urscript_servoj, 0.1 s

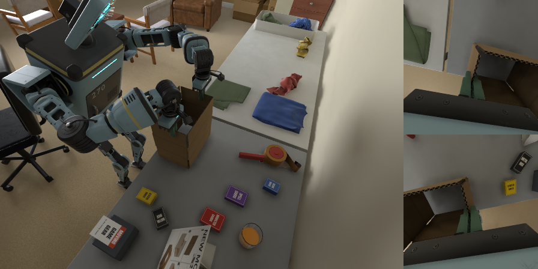R joints 117 25 -79 77 91 -103 56, 573 -145 266, 0 -1 -100, -6 -100 1, 3. L joints 123 18 -90 67 97 -98 46, 595 115 264, 0 1 -100, -6 -100 -1, 3. Torso joints 439. Base. Camera 860 -591 905, -21 59 -78, 93 37 3
servoj([2.0461, 0.4277, -1.3794, 1.3382, 1.5797, -1.8052, 0.9739]) # right
rq_move(248) # right
servoj([2.1466, 0.3077, -1.5650, 1.1630, 1.6940, -1.7040, 0.8038]) # left
rq_move(249) # left
set_torso([0.439])
set_base([0.000, 0.000, 0.0000])

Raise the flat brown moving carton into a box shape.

servoj([2.0227, 0.4478, -1.3715, 1.3721, 1.5775, -1.7778, 0.9809]) # right
rq_move(254) # right
servoj([2.1293, 0.3208, -1.5552, 1.1933, 1.6988, -1.6812, 0.8172]) # left
rq_move(255) # left
